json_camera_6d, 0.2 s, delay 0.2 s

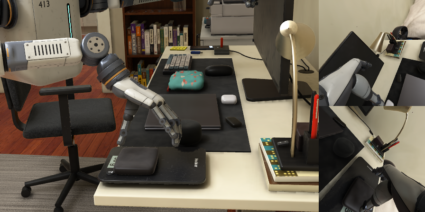R -24 72 949, 4 99 11, 99 -2 -12, 96, tips 15 -12 123, 21 106 124, 4 106 125, -13 107 122, -28 104 102. L 186 -275 1177, 3 95 32, -78 -18 61, 96, tips 15 12 123, 21 -106 124, 4 -106 125, -13 -107 122, -28 -104 102. Camera 439, -3 -95 -32
{"right": {"position": [-0.024, 0.072, 0.949], "rotation": [0.112, -0.117, 0.987, 0.993, -0.024, -0.116], "gripper": 0.096, "thumb": [0.015, -0.012, 0.123], "index": [0.021, 0.106, 0.124], "middle": [0.004, 0.106, 0.125], "ring": [-0.013, 0.107, 0.122], "little": [-0.028, 0.104, 0.102]}, "left": {"position": [0.186, -0.275, 1.177], "rotation": [-0.631, 0.265, -0.729, -0.775, -0.177, 0.606], "gripper": 0.096, "thumb": [0.015, 0.012, 0.123], "index": [0.021, -0.106, 0.124], "middle": [0.004, -0.106, 0.125], "ring": [-0.013, -0.107, 0.122], "little": [-0.028, -0.104, 0.102]}}

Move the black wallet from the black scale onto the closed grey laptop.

{"right": {"position": [-0.047, 0.103, 0.956], "rotation": [0.118, -0.118, 0.986, 0.992, -0.020, -0.121], "gripper": 0.096, "thumb": [0.015, -0.012, 0.123], "index": [0.021, 0.106, 0.124], "middle": [0.004, 0.106, 0.125], "ring": [-0.013, 0.107, 0.122], "little": [-0.028, 0.104, 0.102]}, "left": {"position": [0.186, -0.275, 1.177], "rotation": [-0.630, 0.265, -0.730, -0.776, -0.176, 0.606], "gripper": 0.096, "thumb": [0.015, 0.012, 0.123], "index": [0.021, -0.106, 0.124], "middle": [0.004, -0.106, 0.125], "ring": [-0.013, -0.107, 0.122], "little": [-0.028, -0.104, 0.102]}}
